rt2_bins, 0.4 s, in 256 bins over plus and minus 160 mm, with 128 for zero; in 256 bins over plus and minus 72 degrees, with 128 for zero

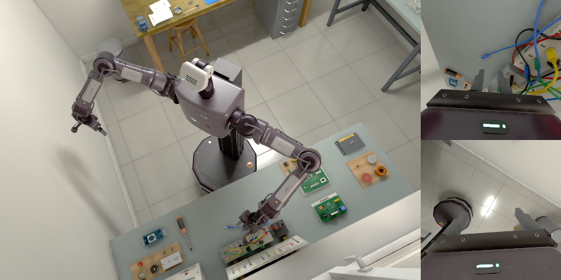R 403 -591 212, 0 0 -100, 0 -100 0, 110. L 422 399 103, 39 -33 -86, 24 94 -25, 30. Base. Camera 585 482 1729, -28 -28 -92, -54 84 -9

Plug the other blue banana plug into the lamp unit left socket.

0 128 128 128 128 128 128 0 129 124 116 141 109 66 186 128 128 128
